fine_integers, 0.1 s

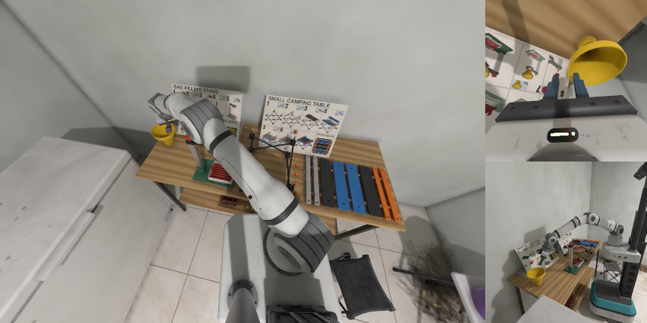R 664 544 151, 39 16 -91, -37 93 0, 28. Base. Camera -6 151 790, 55 1 -83, 1 -100 0
66413,54380,15081,-5028,26658,1177,2776,0,0,0

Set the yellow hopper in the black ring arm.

66839,54968,14529,-5029,26662,1176,2776,13,0,0
